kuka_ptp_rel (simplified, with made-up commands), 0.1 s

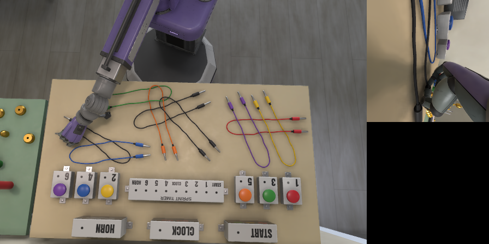R joints 2 79 46 -50 -35 -1, 705 -130 2, 16 -74 -65, 98 22 0, 0, tips 17 34 104, 19 57 102, 6 34 83, -9 30 75, -17 31 66. Torso joints 528. Base. Camera 718 388 1120, -21 -9 -97, -38 92 0

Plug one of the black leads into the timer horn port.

SET_thumb({thumb_x 0.2, thumb_y -1.7, thumb_z 1.2})
SET_index({index_x 0.1, index_y 1.0, index_z 1.5})
SET_middle({middle_x 0.0, middle_y -0.7, middle_z -1.1})
SET_ring({ring_x 0.0, ring_y -0.3, ring_z -0.9})
SET_little({little_x -0.1, little_y -0.8, little_z -1.2})
